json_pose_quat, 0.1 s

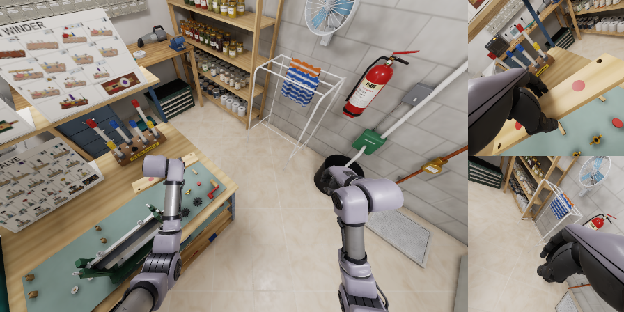R 490 -356 291, 5 -2 -100, 99 -14 5, 16, tips 15 31 124, 22 63 125, 5 62 125, -11 40 66, -27 38 59. L 601 320 199, 0 0 -100, -81 -59 0, 51, tips 14 -13 124, 23 -80 125, 5 -80 125, -12 -42 56, -28 -39 52. Base. Head 0 55. Camera 232 0 852, 57 0 -82, 0 -100 0
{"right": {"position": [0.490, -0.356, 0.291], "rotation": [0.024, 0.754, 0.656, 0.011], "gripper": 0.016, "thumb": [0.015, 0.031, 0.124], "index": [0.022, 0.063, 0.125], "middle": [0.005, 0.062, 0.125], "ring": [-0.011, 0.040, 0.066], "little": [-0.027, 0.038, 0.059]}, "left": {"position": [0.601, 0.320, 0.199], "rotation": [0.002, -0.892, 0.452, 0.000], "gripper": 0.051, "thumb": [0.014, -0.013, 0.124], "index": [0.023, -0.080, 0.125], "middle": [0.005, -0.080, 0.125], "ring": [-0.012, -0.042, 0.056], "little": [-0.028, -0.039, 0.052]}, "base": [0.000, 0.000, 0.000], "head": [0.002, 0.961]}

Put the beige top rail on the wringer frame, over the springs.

{"right": {"thumb": [0.015, 0.031, 0.125], "index": [0.021, 0.062, 0.125], "middle": [0.005, 0.062, 0.126]}, "left": {"position": [0.589, 0.328, 0.249], "rotation": [0.000, -0.878, 0.479, 0.001], "gripper": 0.037, "thumb": [0.019, -0.056, 0.111], "index": [0.021, -0.056, 0.120], "middle": [0.005, -0.057, 0.118], "ring": [-0.012, -0.042, 0.057], "little": [-0.027, -0.039, 0.052]}}
